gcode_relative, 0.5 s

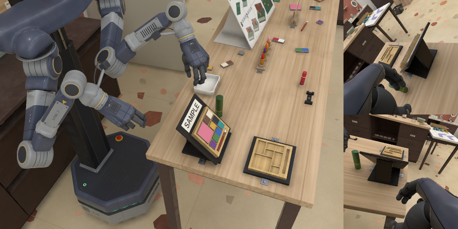R 407 -198 123, 9 40 -91, 99 -15 3, 43, tips 15 17 124, 24 75 125, 7 76 125, -10 41 66, -21 39 60. L 520 33 154, -1 0 -100, -84 54 0, 36, tips 15 -21 124, 24 -71 125, 6 -73 125, -10 -40 65, -21 -39 59. Base. Camera 888 -775 896, -35 60 -72, 90 43 -8

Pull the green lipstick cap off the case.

T1 G91 G1 X25.4 Y116.1 Z-9.7 A11.7 B-1.9 C-4.4 S42.5
T2 G91 G1 X51.1 Y14.7 Z-11.0 A-0.1 B-0.1 C-16.7 S39.3
T2 M100 (thumb) 0.0 -1.4 -0.1
T2 M100 (index) 0.0 -1.2 -0.2
